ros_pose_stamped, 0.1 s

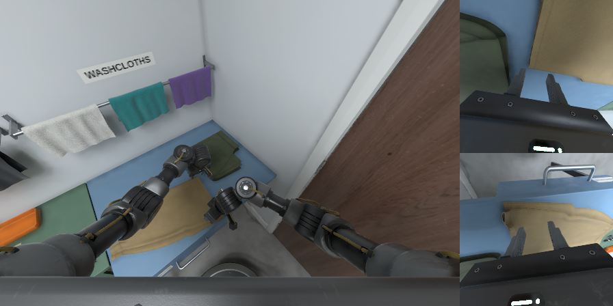R 389 85 872, 8 39 -92, -78 60 18, 46. L 595 176 873, 14 26 -96, -57 81 14, 42. Base. Head 0 50. Camera 127 0 1620, 64 0 -77, 0 -100 0
right_pose: {position: {x: 0.3889, y: 0.0849, z: 0.8718}, orientation: {x: -0.419, y: 0.885, z: 0.162, w: 0.124}}
right_gripper: {position: 0.0459}
left_pose: {position: {x: 0.5951, y: 0.1757, z: 0.8727}, orientation: {x: -0.288, y: 0.946, z: 0.105, w: 0.105}}
left_gripper: {position: 0.0423}
base: {forward: 0.0000, left: 0.0000, turn_left: 0.000}
head: {pan: 0.001, tilt: 0.881}

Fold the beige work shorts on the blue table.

right_pose: {position: {x: 0.4008, y: 0.0727, z: 0.8661}, orientation: {x: -0.363, y: 0.917, z: 0.138, w: 0.089}}
left_pose: {position: {x: 0.5950, y: 0.1756, z: 0.8728}, orientation: {x: -0.288, y: 0.946, z: 0.105, w: 0.105}}
